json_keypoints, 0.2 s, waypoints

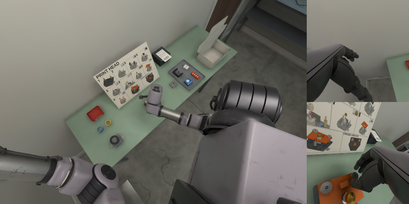R 337 -412 941, -1 0 -100, 31 -95 -1, 26, tips 15 26 125, 22 68 125, 5 68 125, -11 40 65, -27 38 59. L 607 141 1349, 0 0 -100, -100 0 0, 96, tips 15 12 123, 26 -105 124, 5 -106 125, -16 -106 122, -40 -102 103. Base. Head -66 68. Camera 183 -52 1764, 15 -34 -93, -92 -40 0
{"right": {"points": [338.3, -412.0, 1061.0, 329.7, -389.8, 941.2, 344.2, -433.7, 940.9], "thumb": [14.8, 26.4, 124.6], "index": [22.3, 67.8, 125.1], "middle": [5.0, 67.5, 125.4], "ring": [-11.3, 39.8, 65.5], "little": [-27.1, 37.7, 58.9]}, "left": {"points": [606.7, 140.7, 1469.3, 548.7, 140.6, 1349.3, 664.7, 140.5, 1349.3], "thumb": [15.0, 12.0, 123.1], "index": [25.9, -105.4, 124.4], "middle": [5.0, -106.2, 125.3], "ring": [-16.1, -106.4, 121.7], "little": [-39.7, -102.0, 103.2]}, "base": [0.0, 0.0, 0.000], "head": [-1.158, 1.185]}

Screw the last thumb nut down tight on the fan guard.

{"right": {"points": [336.2, -411.5, 1061.0, 319.3, -394.3, 941.1, 352.3, -428.1, 940.9], "thumb": [14.5, 26.0, 124.6], "index": [21.9, 67.9, 125.1], "middle": [5.0, 67.6, 125.4], "ring": [-11.5, 40.0, 65.0], "little": [-27.3, 37.6, 59.3]}, "left": {"points": [606.4, 140.4, 1469.1, 548.5, 140.3, 1349.1, 664.5, 140.3, 1349.2]}, "base": [0.0, -0.1, 0.000]}
